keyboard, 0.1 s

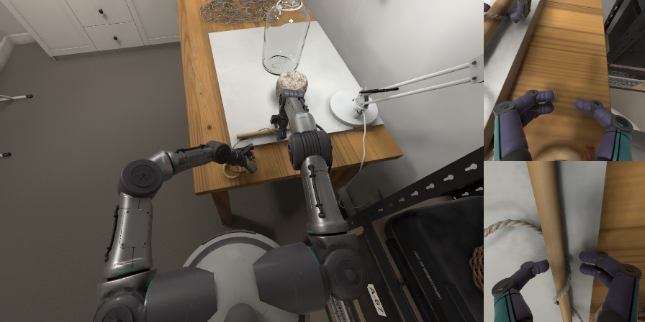R 132 640 466, -9 100 2, 19 4 -98, 30, tips 0 -21 84, 8 20 85, -8 20 85. L 44 643 340, 67 72 18, 25 0 -97, 20, tips 0 16 84, 8 -15 85, -8 -15 85. Camera 1412, 0 88 47, 100 0 0

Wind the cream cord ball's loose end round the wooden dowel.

L> a2 r7 s1 j1
